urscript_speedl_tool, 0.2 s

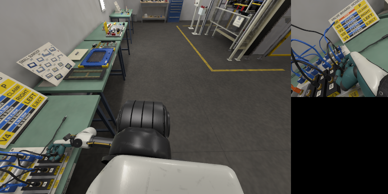R -511 616 95, -46 34 -82, -87 -2 49, 0, tips 22 36 104, 19 58 108, 7 45 63, -10 43 55, -22 42 50. Base. Head -85 49. Camera 680, 0 75 66, 100 0 0

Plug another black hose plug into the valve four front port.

speedl(in_tool([0.028, 0.001, -0.007, 0.00, 0.00, 0.00]), a=5)
rq_move(255)
set_thumb([0.000, 0.000, 0.000])
set_index([0.000, 0.000, 0.000])
set_middle([0.000, 0.000, 0.000])
set_ring([0.000, 0.000, 0.000])
set_little([0.000, 0.000, 0.000])
set_base([0.000, 0.000, 0.00])
set_head([0.00, 0.00])
